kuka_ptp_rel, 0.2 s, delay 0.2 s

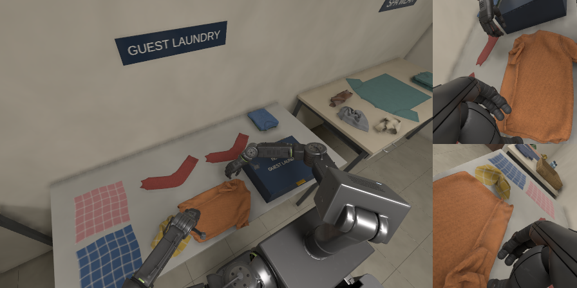R joints 72 38 -95 84 107 -46 -51, 519 -93 137, -2 0 -100, 11 99 0, 27, tips 13 20 105, 18 59 105, 4 59 105, -10 60 102, -23 61 92. L joints 69 82 -86 139 67 -53 16, 356 223 222, -10 10 -99, -69 71 14, 31, tips 13 -18 104, 18 -61 105, 3 -61 105, -11 -62 102, -23 -63 91. Torso joints 826. Base. Camera 86 314 1116, 54 -34 -77, -49 -87 5

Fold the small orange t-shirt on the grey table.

R: PTP_REL {A1 -3.18, A2 -4.79, A3 1.96, A4 -9.05, A5 1.73, A6 -2.44, A7 -8.11}
L: PTP_REL {A1 -0.52, A2 -0.30, A3 -0.29, A4 -0.39, A5 -0.62, A6 0.37, A7 0.14}
L: GRIP(30.7)
